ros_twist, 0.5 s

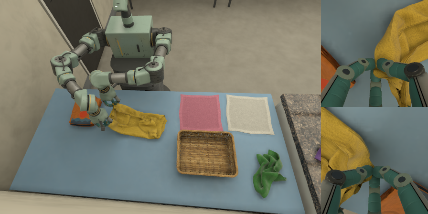R 594 -95 952, 0 0 -100, 4 -100 0, 0, tips 0 -11 146, 4 2 148, -5 3 148. L 456 -79 953, -1 0 -100, 8 100 0, 2, tips 0 12 145, 6 -2 148, -9 -2 148. Base. Camera 968 315 1835, -49 -10 -87, -8 99 -7

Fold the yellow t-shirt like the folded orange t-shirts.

right_twist: {linear: {x: 0.001, y: 0.015, z: 0.007}, angular: {x: 0.00, y: 0.00, z: 0.00}}
right_gripper: {position: 0.048}
right_thumb: {thumb_x: 0.000, thumb_y: 0.000, thumb_z: 0.000}
right_index: {index_x: 0.000, index_y: 0.000, index_z: 0.000}
right_middle: {middle_x: 0.000, middle_y: 0.000, middle_z: 0.000}
left_twist: {linear: {x: 0.001, y: 0.016, z: 0.008}, angular: {x: 0.00, y: 0.00, z: 0.01}}
left_gripper: {position: 0.045}
left_thumb: {thumb_x: 0.000, thumb_y: 0.000, thumb_z: 0.000}
left_index: {index_x: 0.000, index_y: 0.000, index_z: 0.000}
left_middle: {middle_x: 0.000, middle_y: 0.000, middle_z: 0.000}
cmd_vel: {linear: {x: 0.000, y: 0.000}, angular: {z: 0.000}}
